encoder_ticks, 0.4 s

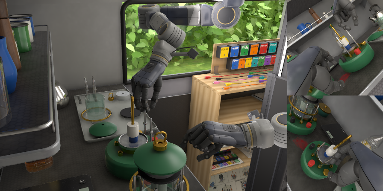R joints 41 86 -97 109 49 -61 61, 498 -81 160, 7 2 -100, 95 32 7, 20, tips 15 27 124, 23 59 124, 6 66 125, -10 40 66, -21 39 60. L joints 85 49 -126 111 -39 -10 80, 458 88 88, 53 -37 -77, -63 44 -64, 29, tips 15 -16 124, 15 -77 125, 6 -44 74, -10 -40 66, -21 -39 59. Torso joints 642. Base. Camera 858 524 503, -45 -80 -40, -87 50 0
2513,3030,944,3291,2603,1354,2747,20,15,27,124,23,59,124,6,66,125,-10,40,66,-21,39,60,3014,2609,610,3306,1604,1938,2954,29,15,-16,124,15,-77,125,6,-44,74,-10,-40,66,-21,-39,59,642,0,0,2048

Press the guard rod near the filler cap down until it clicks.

2506,3028,941,3280,2607,1350,2746,29,15,27,124,25,76,127,6,66,125,-10,40,66,-21,39,59,3012,2611,613,3305,1606,1938,2954,29,15,-17,124,15,-77,125,6,-44,74,-10,-40,66,-21,-39,60,642,0,0,2048
